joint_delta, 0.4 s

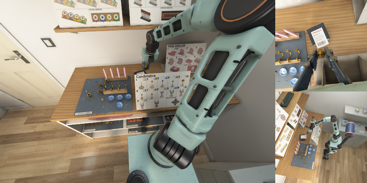R joints 43 27 51 107 -32 38 18, 577 -8 250, 34 3 -94, 10 -99 0, 26. Torso joints 435. Base. Head -7 53. Camera -6 127 713, 60 -7 -80, -11 -99 0

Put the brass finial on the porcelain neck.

R594493485472537519447489 B500500500
